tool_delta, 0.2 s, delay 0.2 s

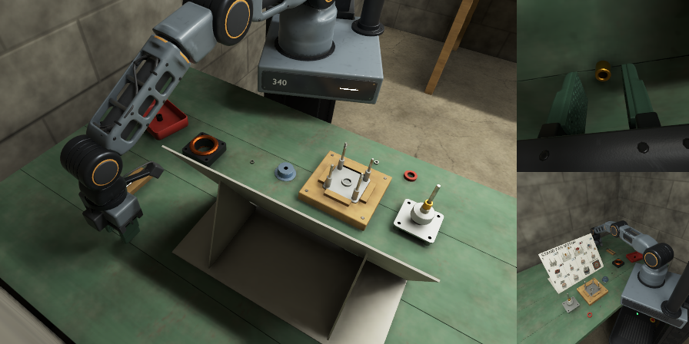R -262 623 410, 0 100 0, 84 0 -55, 36. Base. Camera 1465, 1 74 67, 100 -1 0

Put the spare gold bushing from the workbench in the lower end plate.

R499500523500499500495 B500500500
